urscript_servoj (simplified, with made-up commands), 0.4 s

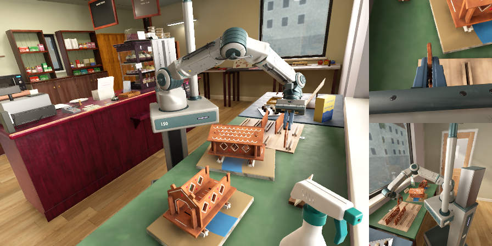R joints -36 66 49 86 98 -94 151, 421 425 91, 52 -48 -71, -67 -74 0, 5. Torso joints 495. Base. Camera 1108 -105 431, -93 14 -34, 18 98 -10
servoj([-0.6211, 1.1578, 0.8521, 1.4973, 1.7158, -1.6371, 2.6394])
rq_move(243)
set_torso([0.495])
set_base([0.000, 0.000, 0.0000])

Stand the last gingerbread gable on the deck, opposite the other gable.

servoj([-0.4607, 0.9476, 0.9368, 1.6928, 1.7077, -1.5920, 2.4957])
rq_move(240)
